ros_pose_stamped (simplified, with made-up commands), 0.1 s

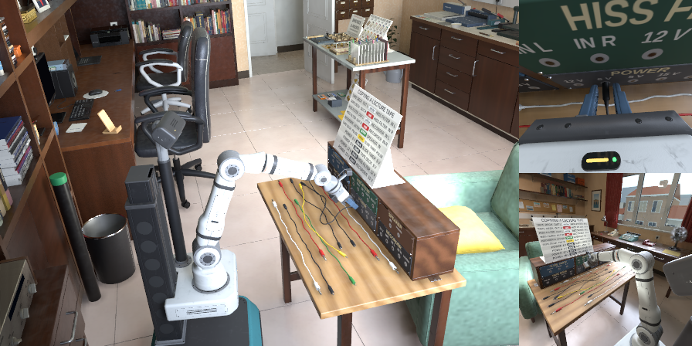R 695 86 800, 64 12 -76, 18 -98 -1, 24. Camera 257 -1567 1862, 3 88 -47, 100 -7 -7
pose: {position: {x: 0.6949, y: 0.0864, z: 0.8001}, orientation: {x: -0.935, y: -0.083, z: -0.343, w: 0.034}}
gripper: {position: 0.0241}

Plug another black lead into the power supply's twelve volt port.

pose: {position: {x: 0.6851, y: 0.0848, z: 0.8078}, orientation: {x: -0.935, y: -0.082, z: -0.344, w: 0.034}}
